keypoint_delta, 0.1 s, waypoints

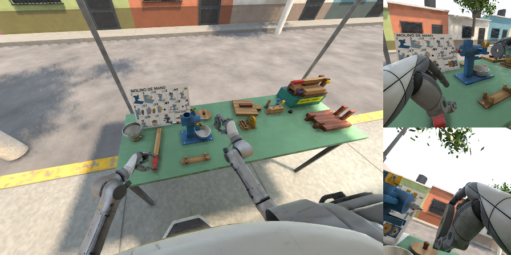R 167 590 555, -43 47 77, -5 -86 50, 50, tips 11 6 134, 17 95 136, 7 49 67, -11 46 60. L -206 637 314, 63 72 30, 5 34 -94, 20, tips 14 -25 134, 17 -76 135, 7 -47 80, -10 -43 71. Base. Head -12 49. Camera 758, 0 75 66, 100 0 0

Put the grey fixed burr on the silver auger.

R458493533498487507499515492t505537495i502465495m500500500r500499501 L500500499500498504500501496t500500500i500500500m500499500r500500500 B500501500 E504503
